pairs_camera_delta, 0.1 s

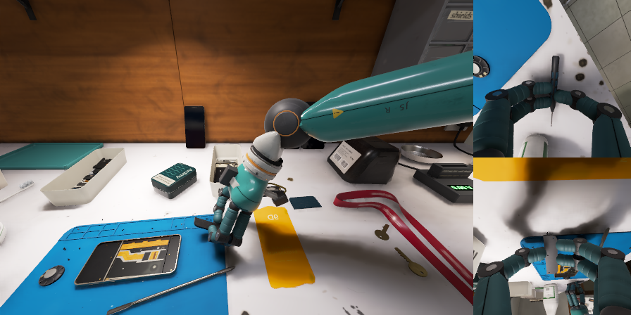R -40 137 338, -50 79 35, 13 46 -88, 12, tips 0 -16 130, 12 13 131, -12 13 131. L -376 210 222, 1 87 49, -64 38 -67, 2, tips 0 12 130, 12 -8 131, -12 -8 131. Base. Head -1 29. Camera 1047, 0 -88 -48

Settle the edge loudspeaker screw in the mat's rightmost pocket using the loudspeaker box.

R: position x=+2 y=+1 z=+0 grip=-12 thumb thumb_x=+0 thumb_y=+4 thumb_z=-1 index index_x=+0 index_y=-2 index_z=-1 middle middle_x=+0 middle_y=-3 middle_z=-2 | L: grip=-2 thumb thumb_x=+0 thumb_y=-4 thumb_z=-3 index index_x=+0 index_y=+5 index_z=-3 middle middle_x=+0 middle_y=+5 middle_z=-3 | base forward=+0 left=+0 turn_left=+0.0 | head pan=+0.0 tilt=-0.2
